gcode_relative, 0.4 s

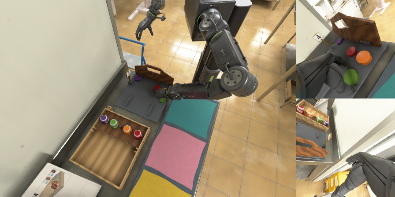R 379 -29 222, 0 0 -100, 92 39 0, 81, tips 13 -10 103, 18 89 104, 3 90 105, -11 90 102, -24 88 86. L 295 333 33, 0 0 -100, -73 69 0, 58, tips 12 -4 105, 20 -74 106, 6 -75 105, -8 -34 56, -18 -32 50. Base. Camera 381 839 857, 0 -53 -85, -100 5 -3

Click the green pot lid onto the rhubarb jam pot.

T2 G91 G1 X0.6 Y0.2 Z-6.1
